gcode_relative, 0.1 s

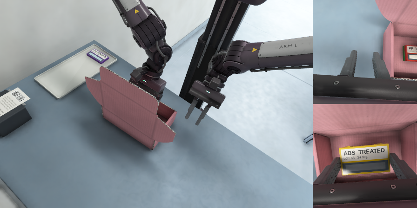R 447 -82 117, 34 -1 -94, -4 -100 0, 94. L 403 106 137, 64 -1 -77, -2 -100 0, 30. Base. Camera 852 140 732, -57 -23 -79, -52 84 13

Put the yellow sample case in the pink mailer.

T1 G91 G1 X-0.2 Y-0.6 Z-13.9 A0.0 B0.0 C0.0 S84.3
